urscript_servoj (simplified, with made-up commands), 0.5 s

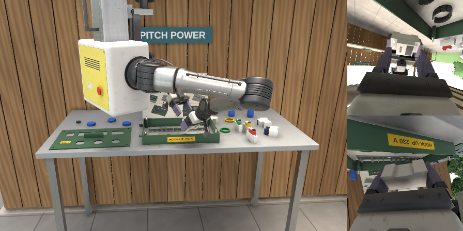R joints 84 55 -118 132 77 -25 -17, 339 -113 112, 0 71 -71, -100 0 1, 80. L joints 85 27 -107 129 56 -35 25, 339 -57 166, 1 -71 -71, 100 1 0, 60. Torso joints 367. Base. Camera -517 -1106 614, 57 75 -33, 80 -60 0
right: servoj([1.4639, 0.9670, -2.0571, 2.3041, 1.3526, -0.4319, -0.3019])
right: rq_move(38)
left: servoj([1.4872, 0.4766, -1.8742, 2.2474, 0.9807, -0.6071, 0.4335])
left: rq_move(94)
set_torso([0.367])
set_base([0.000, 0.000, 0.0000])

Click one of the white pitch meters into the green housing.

right: servoj([1.4646, 0.9674, -2.0571, 2.3043, 1.3546, -0.4313, -0.3034])
right: rq_move(65)
left: servoj([1.4201, 0.4043, -1.8727, 2.1796, 0.9290, -0.6209, 0.4547])
